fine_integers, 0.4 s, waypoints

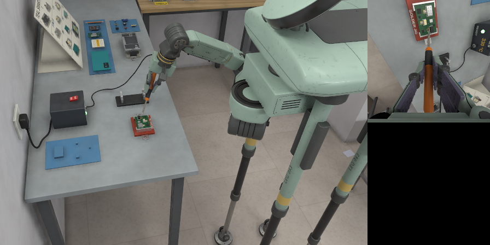R 466 -328 125, 31 -20 -93, 92 -17 35, 15. Base. Camera 661 719 921, -23 -70 -67, -97 25 6
46574,-32808,12463,21547,17481,1703,1457,0,0,0

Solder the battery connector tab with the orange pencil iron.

46733,-33034,11562,21525,17450,1707,6,2,-1,0
